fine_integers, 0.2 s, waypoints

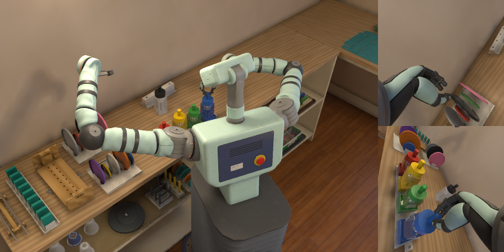R 482 -69 172, 2 1 -100, 48 88 2, 10, tips 12 26 104, 20 49 105, 5 49 105. L 482 463 340, 0 0 -100, -99 -14 0, 16, tips 13 -25 104, 20 -54 105, 5 -54 105. Base. Camera -902 561 1361, 68 -26 -68, -36 -93 0
48204,-6933,17207,7804,30313,270,1005,1196,2617,10404,1985,4911,10487,465,4854,10495,48204,46330,34029,23725,-20570,38,1620,1289,-2494,10429,2039,-5384,10530,529,-5366,10503,0,0,0

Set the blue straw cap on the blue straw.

48184,-7008,16970,7803,30308,268,0,1296,3317,10204,1873,4429,10307,457,4375,10296,48171,46304,34058,23726,-20570,38,1648,1299,-2452,10410,2040,-5404,10535,527,-5373,10501,1,-1,0
